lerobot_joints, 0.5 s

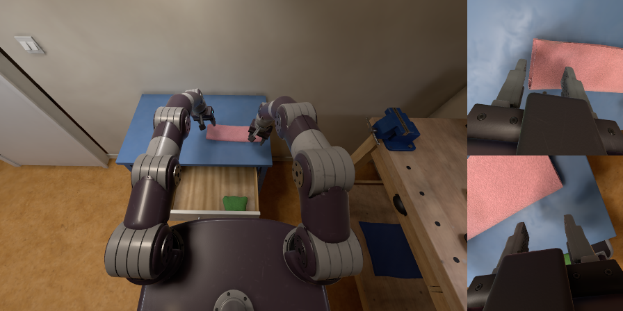R joints -7 54 34 49 8 36 23, 584 -110 867, 12 10 -99, -39 -91 -14, 52. L joints -3 82 -2 45 11 42 -8, 679 130 880, 24 -14 -96, -7 -99 12, 51. Torso joints 777. Base. Head 0 58. Camera 14 0 1638, 53 0 -85, 0 -100 0
{"right_j1.pos": -6.5, "right_j2.pos": 53.9, "right_j3.pos": 34.4, "right_j4.pos": 48.8, "right_j5.pos": 8.3, "right_j6.pos": 35.6, "right_j7.pos": 23.4, "right_grip.pos": 55, "left_j1.pos": -2.8, "left_j2.pos": 81.8, "left_j3.pos": -2.5, "left_j4.pos": 44.6, "left_j5.pos": 10.8, "left_j6.pos": 42.1, "left_j7.pos": -7.6, "left_grip.pos": 54, "t1.pos": 777.1, "forward.pos": 0.0, "left.pos": 0.0, "turn_left.pos": 0.0, "pan.pos": 0.0, "tilt.pos": 58.0}

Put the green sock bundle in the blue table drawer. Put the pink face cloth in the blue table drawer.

{"right_j1.pos": -2.6, "right_j2.pos": 73.6, "right_j3.pos": 18.1, "right_j4.pos": 30.0, "right_j5.pos": 7.6, "right_j6.pos": 48.1, "right_j7.pos": 1.7, "right_grip.pos": 55, "left_j1.pos": -2.8, "left_j2.pos": 81.5, "left_j3.pos": -2.3, "left_j4.pos": 44.9, "left_j5.pos": 10.9, "left_j6.pos": 41.9, "left_j7.pos": -7.6, "left_grip.pos": 54, "t1.pos": 777.1, "forward.pos": 0.0, "left.pos": 0.0, "turn_left.pos": 0.0, "pan.pos": 0.1, "tilt.pos": 57.9}
